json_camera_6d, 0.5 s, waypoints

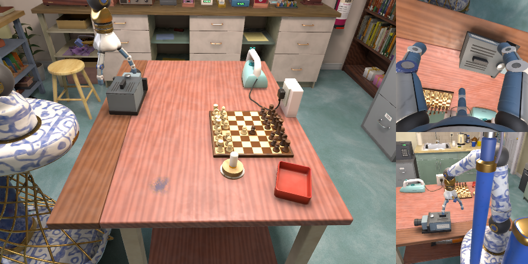R -319 -223 1004, -2 80 61, 27 -58 77, 142, tips 0 -79 147, 68 39 147, -68 39 147. Base. Camera 637, 2 -79 -61
{"arm": {"position": [-0.319, -0.223, 1.004], "rotation": [-0.964, -0.176, 0.200, 0.266, -0.580, 0.770], "gripper": 0.142, "thumb": [0.000, -0.079, 0.147], "index": [0.068, 0.039, 0.147], "middle": [-0.068, 0.039, 0.147]}, "base": [0.000, 0.000, 0.000]}

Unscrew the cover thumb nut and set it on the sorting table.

{"arm": {"position": [-0.309, -0.245, 1.050], "rotation": [-0.346, -0.578, 0.739, 0.938, -0.195, 0.287], "gripper": 0.105, "thumb": [0.000, -0.063, 0.147], "index": [0.050, 0.029, 0.147], "middle": [-0.050, 0.029, 0.147]}, "base": [0.000, 0.000, 0.000]}
